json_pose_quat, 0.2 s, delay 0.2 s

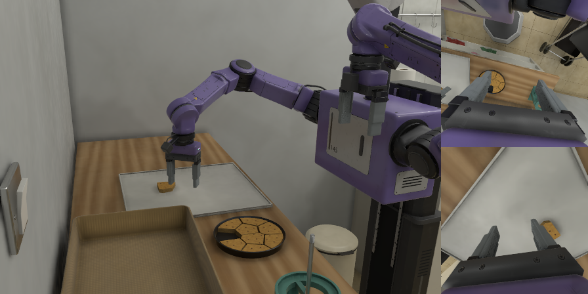R 562 -193 64, 1 0 -100, 82 -58 0, 68. L 260 200 318, 0 0 -100, 0 100 0, 94. Base. Camera 866 954 566, -33 -89 -32, -94 34 1
{"right": {"position": [0.562, -0.193, 0.064], "rotation": [0.000, -0.888, -0.459, -0.004], "gripper": 0.068}, "left": {"position": [0.260, 0.200, 0.318], "rotation": [0.000, -0.001, 1.000, 0.000], "gripper": 0.094}, "base": [0.000, 0.000, 0.000]}

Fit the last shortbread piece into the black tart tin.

{"right": {"position": [0.594, -0.283, 0.049], "rotation": [0.000, -0.858, -0.514, -0.002]}}
